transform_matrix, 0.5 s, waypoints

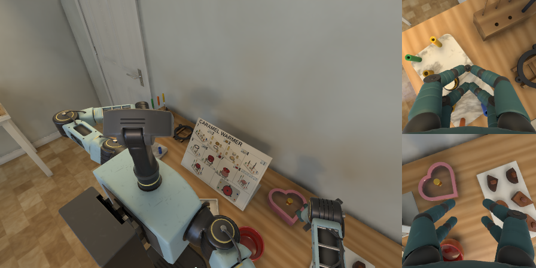R 364 -459 201, 40 -16 -90, -38 -92 0, 46, tips 19 -31 131, 19 31 131, -19 32 131, -19 -31 131. L 359 452 139, 21 38 -90, 86 -50 -1, 6, tips 18 9 130, 19 -13 130, -19 -5 131, -19 6 131. Base. Camera -108 -288 874, 59 43 -68, 61 -79 4
right matrix: 0.834 -0.384 0.396 0.364 -0.348 -0.923 -0.162 -0.459 0.428 -0.003 -0.904 0.201; gripper: 0.046; thumb: 0.019 -0.031 0.131; index: 0.019 0.031 0.131; middle: -0.019 0.032 0.131; ring: -0.019 -0.031 0.131
left matrix: 0.458 0.864 0.209 0.359 0.776 -0.504 0.379 0.452 0.433 -0.012 -0.901 0.139; gripper: 0.006; thumb: 0.018 0.009 0.130; index: 0.019 -0.013 0.130; middle: -0.019 -0.005 0.131; ring: -0.019 0.006 0.131
base: 0.000 0.000 0.000

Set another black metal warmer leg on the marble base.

right matrix: 0.834 -0.384 0.396 0.365 -0.349 -0.923 -0.161 -0.460 0.428 -0.004 -0.904 0.201; gripper: 0.047; index: 0.019 0.032 0.131; middle: -0.019 0.031 0.131; ring: -0.019 -0.030 0.131
left matrix: 0.456 0.864 0.213 0.360 0.775 -0.503 0.383 0.452 0.438 -0.009 -0.899 0.127; gripper: 0.000; thumb: 0.019 -0.001 0.125; index: 0.019 0.004 0.123; middle: -0.019 0.014 0.121; ring: -0.019 -0.013 0.121
